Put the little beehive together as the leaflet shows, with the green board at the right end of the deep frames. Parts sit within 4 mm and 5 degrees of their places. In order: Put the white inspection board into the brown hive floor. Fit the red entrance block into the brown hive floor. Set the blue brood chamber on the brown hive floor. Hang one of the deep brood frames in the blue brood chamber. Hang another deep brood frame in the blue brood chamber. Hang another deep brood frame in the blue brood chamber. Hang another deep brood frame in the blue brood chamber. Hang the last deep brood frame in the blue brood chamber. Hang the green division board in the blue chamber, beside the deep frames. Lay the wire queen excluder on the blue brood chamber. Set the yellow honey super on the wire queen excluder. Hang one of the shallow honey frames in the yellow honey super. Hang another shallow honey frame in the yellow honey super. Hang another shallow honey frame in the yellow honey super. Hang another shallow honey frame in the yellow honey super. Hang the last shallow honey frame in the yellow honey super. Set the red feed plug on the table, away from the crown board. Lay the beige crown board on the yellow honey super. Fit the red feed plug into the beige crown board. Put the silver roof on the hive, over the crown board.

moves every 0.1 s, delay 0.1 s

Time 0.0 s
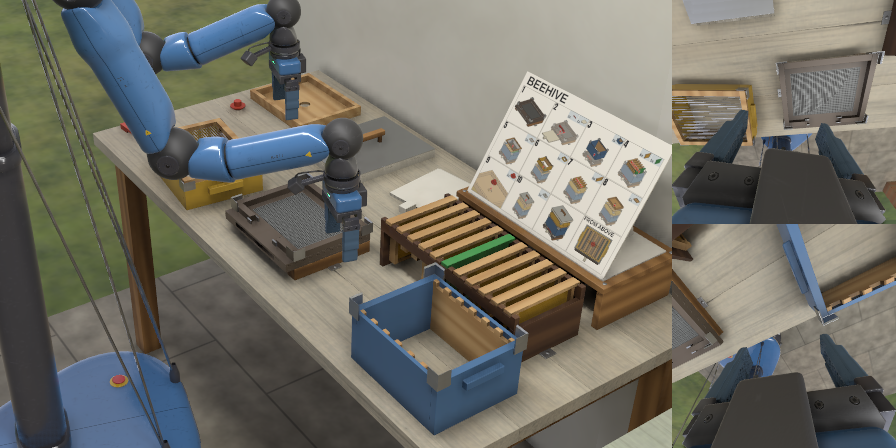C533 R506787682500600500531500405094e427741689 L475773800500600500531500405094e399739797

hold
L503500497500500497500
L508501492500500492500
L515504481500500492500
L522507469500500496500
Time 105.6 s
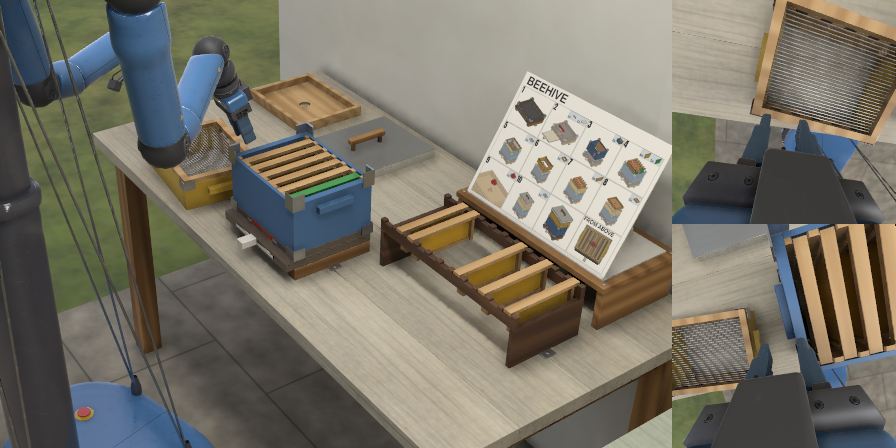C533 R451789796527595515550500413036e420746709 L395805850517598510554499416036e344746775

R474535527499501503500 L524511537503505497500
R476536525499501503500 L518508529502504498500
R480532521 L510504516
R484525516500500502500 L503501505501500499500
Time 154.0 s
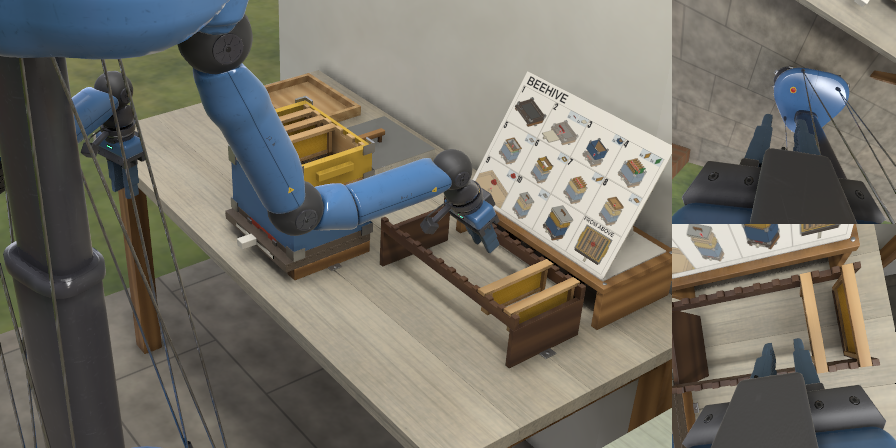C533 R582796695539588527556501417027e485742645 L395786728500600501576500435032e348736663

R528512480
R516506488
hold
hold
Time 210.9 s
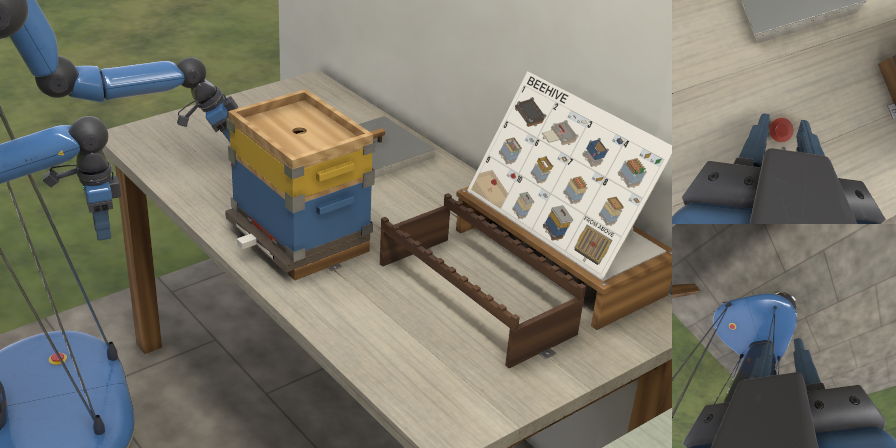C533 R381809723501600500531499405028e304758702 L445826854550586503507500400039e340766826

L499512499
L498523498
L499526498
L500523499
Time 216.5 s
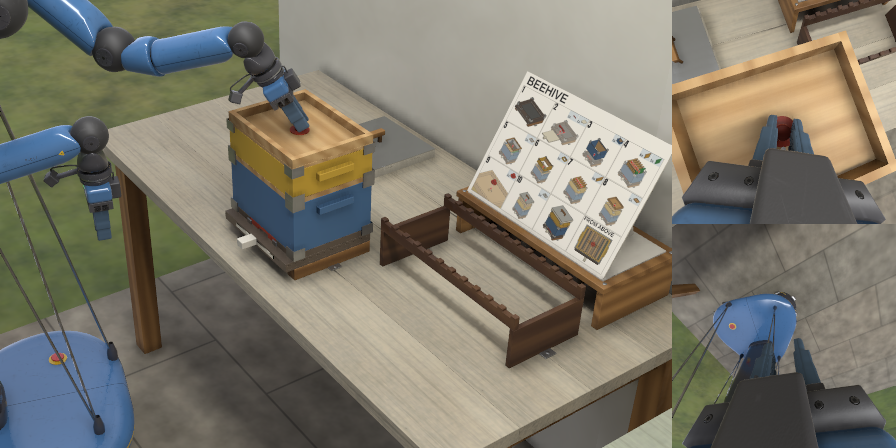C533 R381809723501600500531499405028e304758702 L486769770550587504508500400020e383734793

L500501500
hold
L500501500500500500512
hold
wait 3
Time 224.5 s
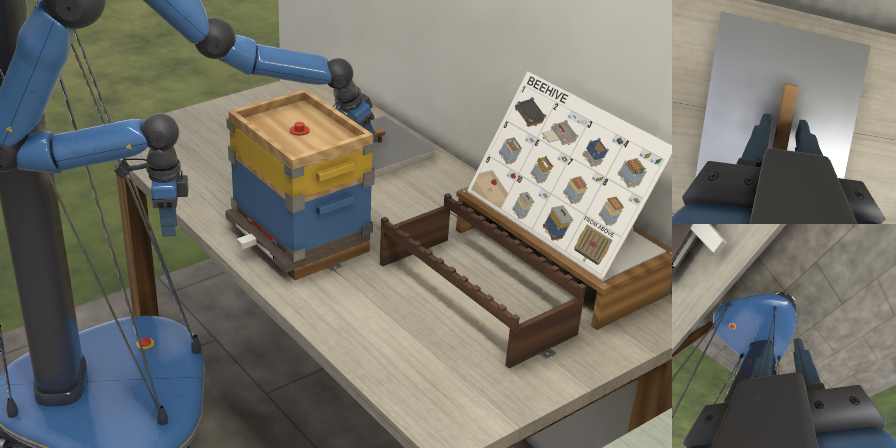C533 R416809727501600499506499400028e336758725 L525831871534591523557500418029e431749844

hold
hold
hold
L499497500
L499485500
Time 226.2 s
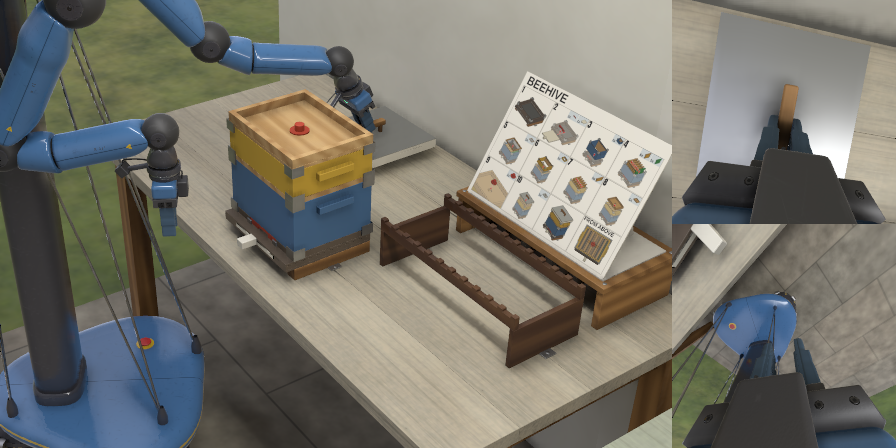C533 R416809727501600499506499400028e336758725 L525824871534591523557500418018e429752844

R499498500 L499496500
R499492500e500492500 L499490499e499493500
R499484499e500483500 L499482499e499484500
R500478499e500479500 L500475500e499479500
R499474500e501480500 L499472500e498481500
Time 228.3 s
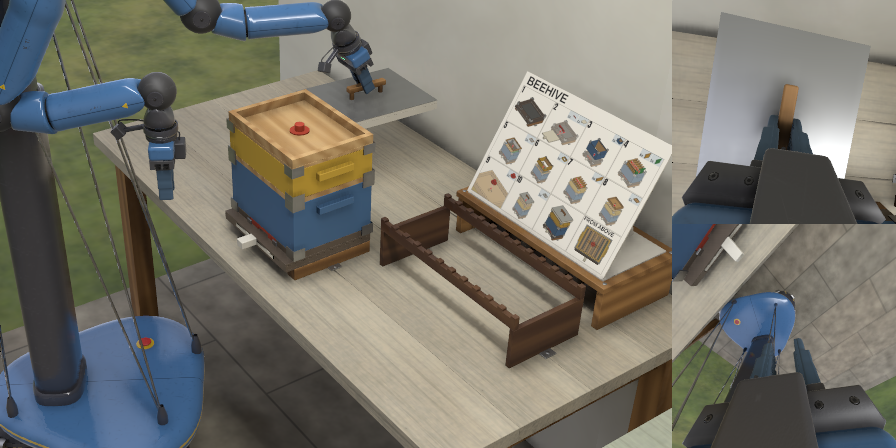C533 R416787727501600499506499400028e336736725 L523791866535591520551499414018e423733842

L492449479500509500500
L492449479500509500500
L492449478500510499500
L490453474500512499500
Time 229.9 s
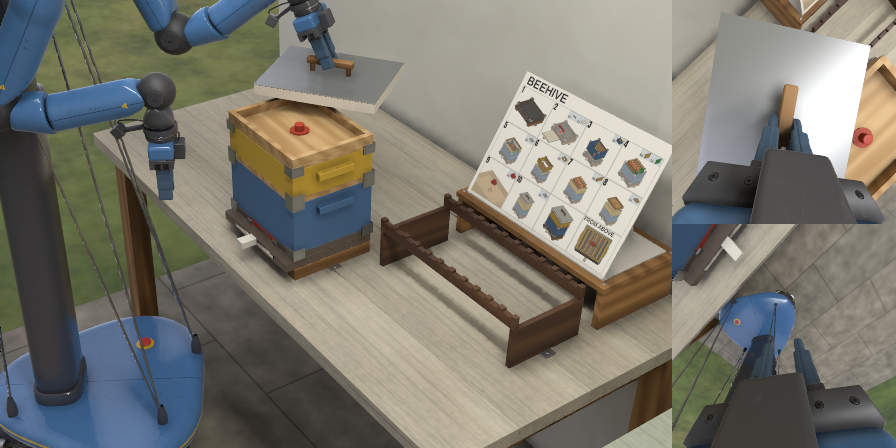C533 R416786727501600499506499400028e336736725 L500751808538591485463500407018e411740828

L483498460500517500500
L483498459500518500500
L483497460499518500500
L483497460499518500500
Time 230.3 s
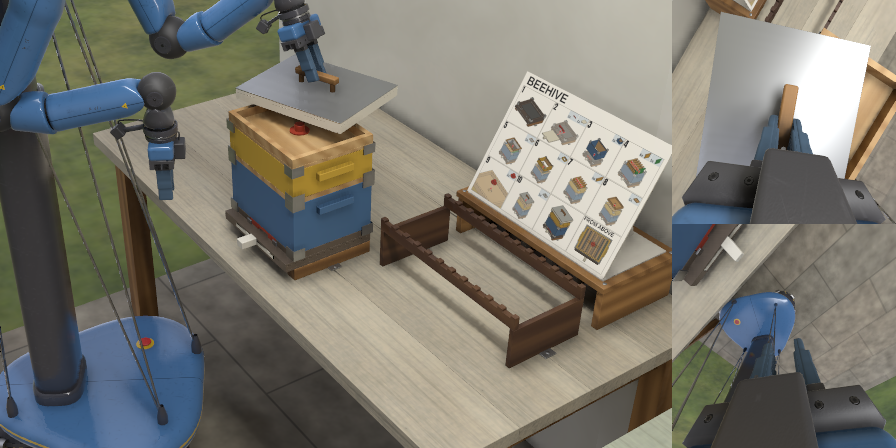C533 R416786727501600499506499400028e336736725 L492751790533591476439501421018e409741824

L484498461500517500500
L485498467500515500500
L488498474500512500500
L493498486
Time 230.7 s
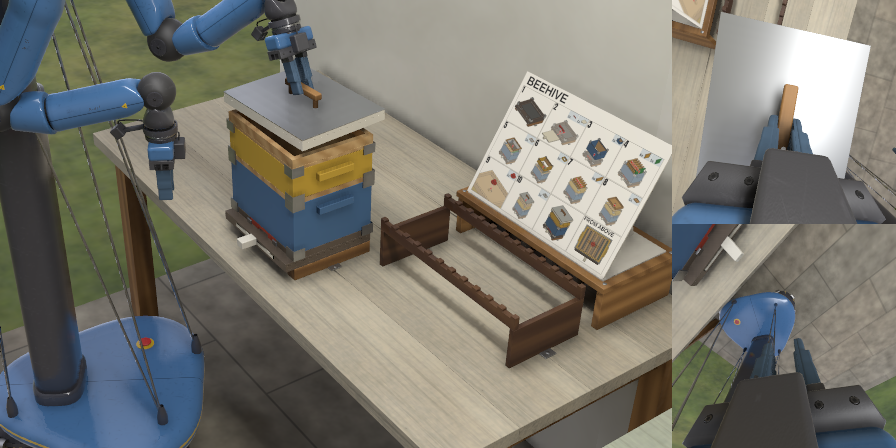C533 R416786727501600499506499400028e336736725 L485751774525591468421500439018e408740819

L497498496499502500500
hold
hold
hold
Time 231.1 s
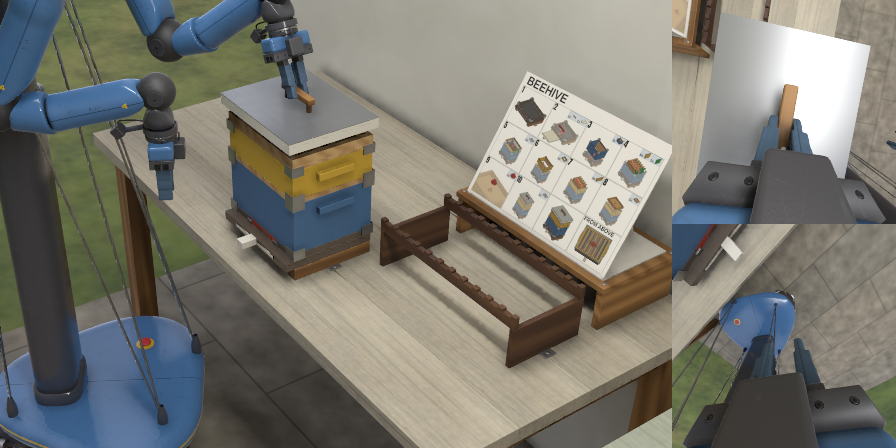C533 R416786727501600499506499400028e336736725 L483751770523591466417500444018e408740818

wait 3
L499498500
hold
hold
L501504499
L502510498
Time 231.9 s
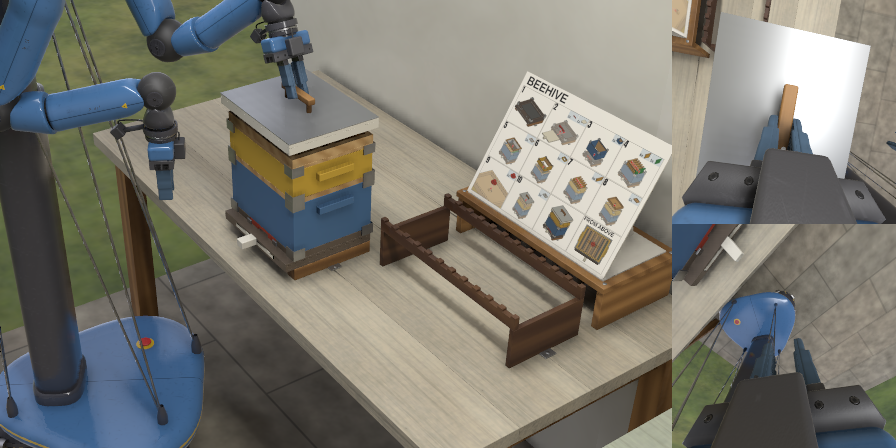C533 R416786727501600499506499400028e336736725 L483751770523591466417500444018e408740818

L501512499
L500511500
L499510500
L499509500
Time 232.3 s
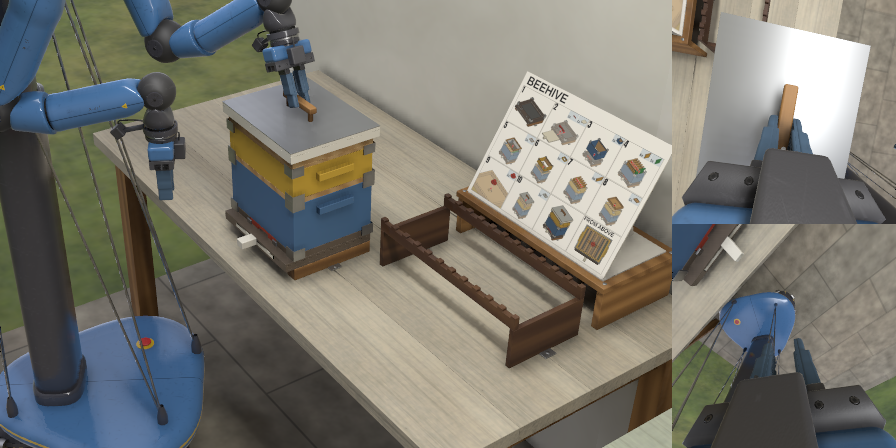C533 R416786727501600499506499400028e336736725 L484757769523591466417500444018e407741819

L499505500
L499500501
hold
hold
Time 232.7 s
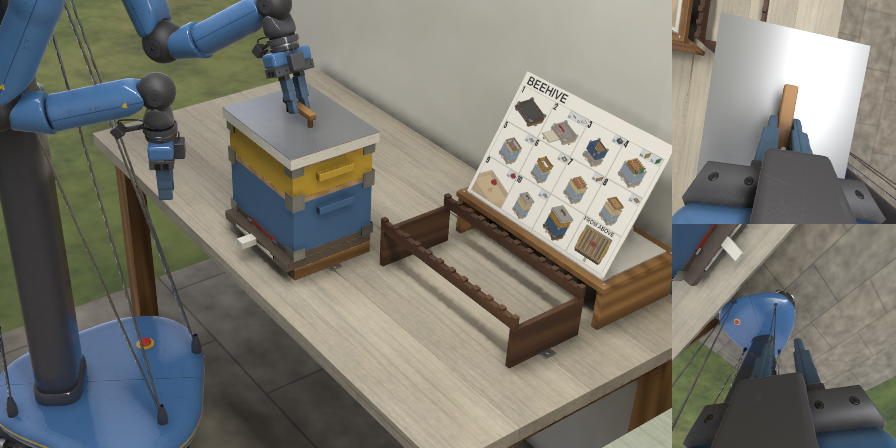C533 R416786727501600499506499400028e336736725 L484760769523591466417500444018e405741820

L500500500501500500518
hold
hold
hold
hold
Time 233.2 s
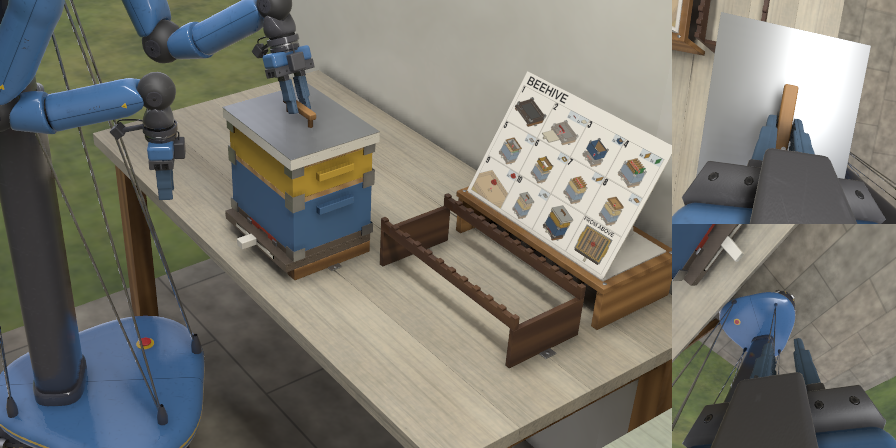C533 R416786727501600499506499400028e336736725 L484760769523591466417500444029e405741819

hold
L500497500
L500482500
L496468500500500500540
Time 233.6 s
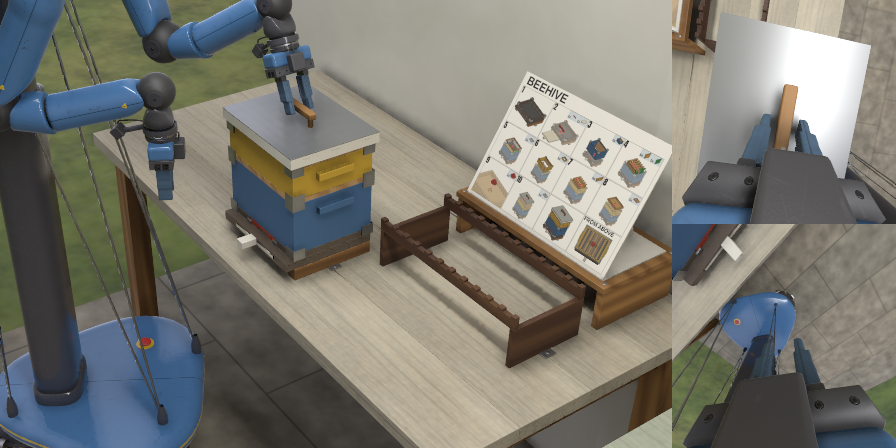C533 R416786727501600499506499400028e336736725 L484759769523591466417500444036e406741819

L480468498498500498540
L463477495495500495540
L451488494494500494540
L446495494494500494537
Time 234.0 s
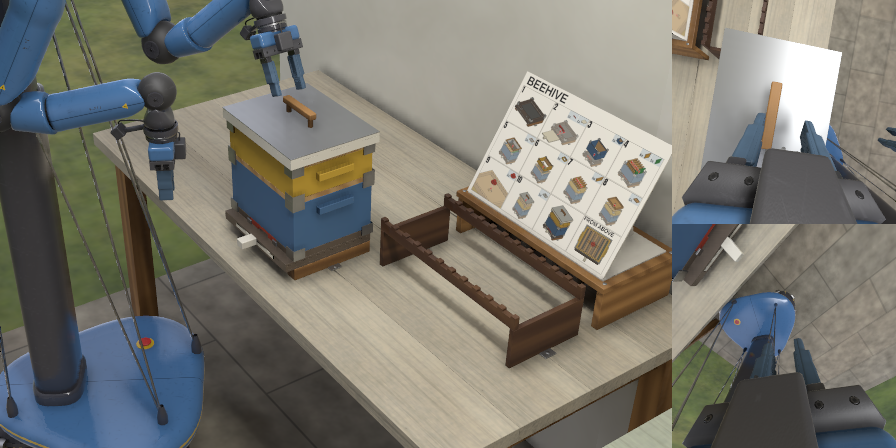C533 R416787727501600499506499400028e336736725 L476747768526589463417501444057e403742819

L445498494493500493500
L447499494493500494500
L455499495494500495500
L465499496496501496500
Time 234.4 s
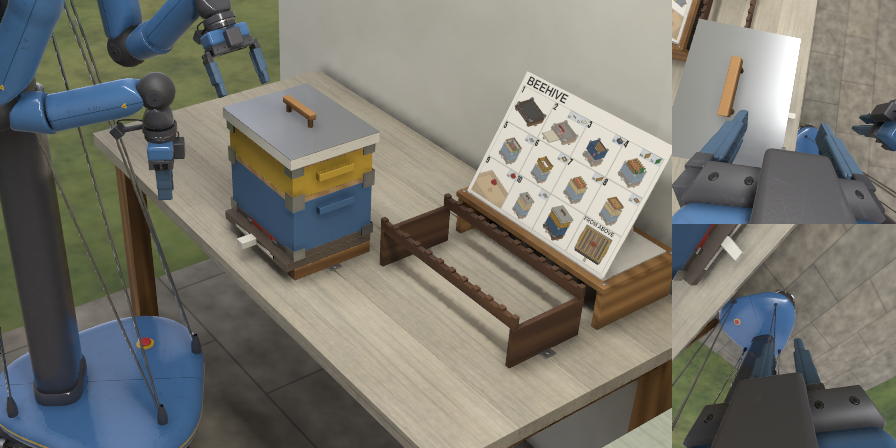C533 R416786727501600499506499400028e336736725 L452745766535582455418504443094e381748829

L481500498498501498500
L494500499
L500500499
L501501499500500500500
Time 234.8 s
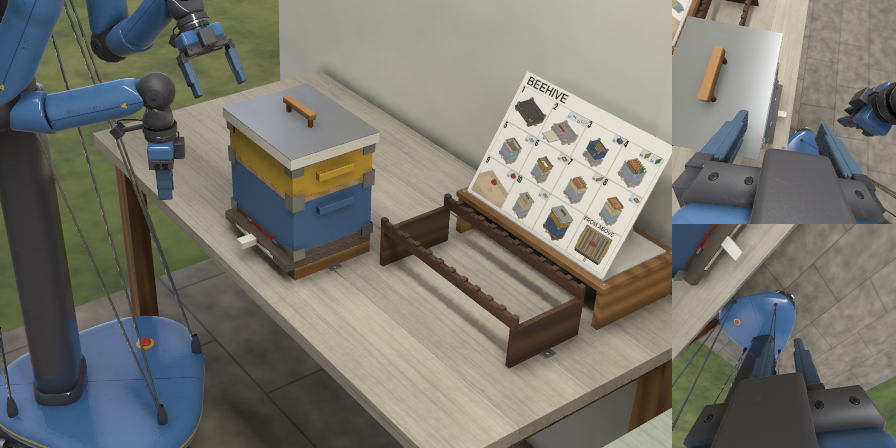C533 R416786727501600499506499400028e336736725 L442745765538579452418505443094e373748835

hold
hold
hold
hold
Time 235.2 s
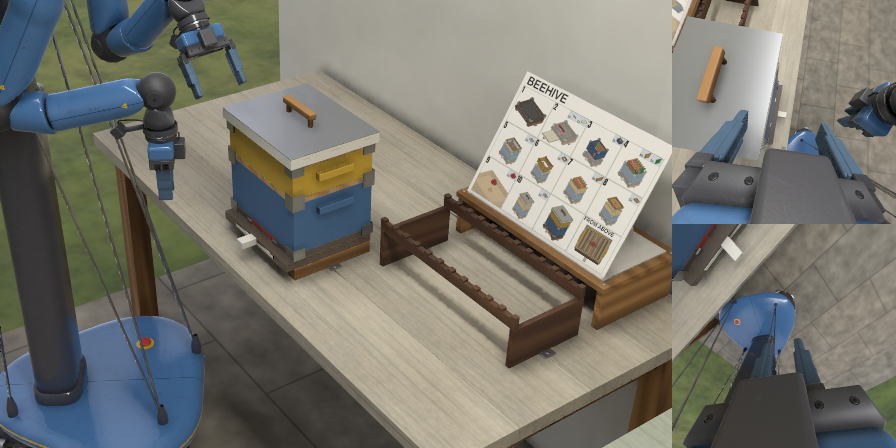C533 R416786727501600499506499400028e336736725 L443745765538579452418505443094e373748835

hold
hold
hold
hold
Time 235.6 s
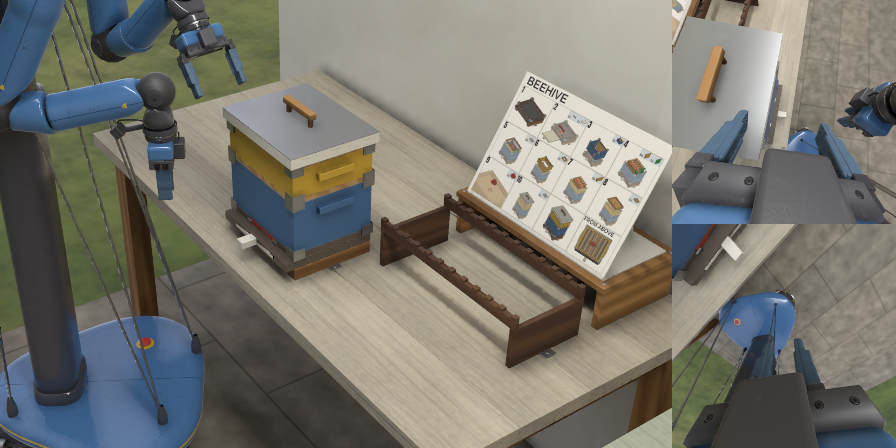C533 R416786727501600499506499400028e336736725 L443745765538579452418505443094e373748835

hold
hold
hold
hold
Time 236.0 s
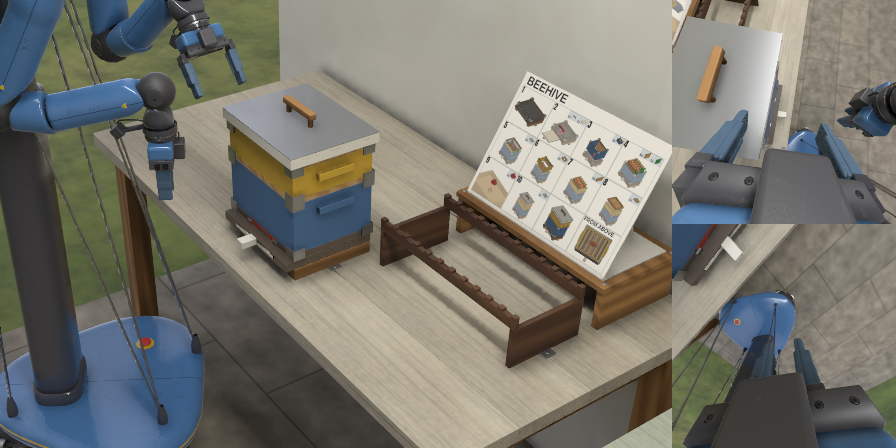C533 R416786727501600499506499400028e336736725 L443745765538579452418505443094e373748835

done
